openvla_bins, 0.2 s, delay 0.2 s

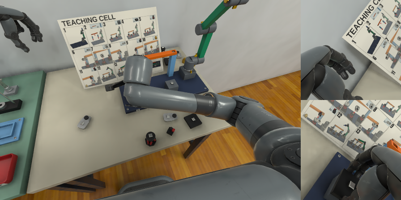R -76 -42 579, 2 58 81, -31 -77 56, 47, tips 16 14 123, 26 78 125, 6 78 125, -13 42 57. L -414 -199 473, -1 58 81, -10 81 -58, 45, tips 17 -16 123, 26 -78 124, 6 -77 125, -13 -40 66. Base. Head -11 54. Camera 522, 0 -58 -81

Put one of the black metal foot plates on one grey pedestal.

128 129 130 128 128 128 86 129 128 128 128 128 128 128 128 128 128 129 128 128 128 128 128 128 128 120 128 128 128 128 128 128 128 128 128 128 128 128 128 128 128 128 128
